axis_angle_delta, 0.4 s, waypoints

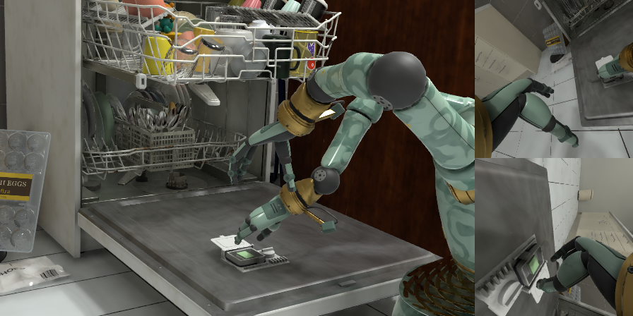R 503 4 57, 56 -34 -76, 52 85 0, 28, tips 13 9 105, 12 62 105, 5 37 54. L 407 178 234, 0 0 -100, -100 0 0, 81, tips 13 10 103, 18 -89 104, 3 -90 105. Camera -25 1237 550, 40 -88 -24, -90 -43 6

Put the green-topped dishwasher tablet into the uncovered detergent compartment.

right position: -2.4 0.5 6.5; gripper: 3.0; thumb: 0.0 0.1 0.0; index: 0.0 0.7 0.0; middle: 0.0 0.0 0.7
left position: 0.0 0.0 0.0
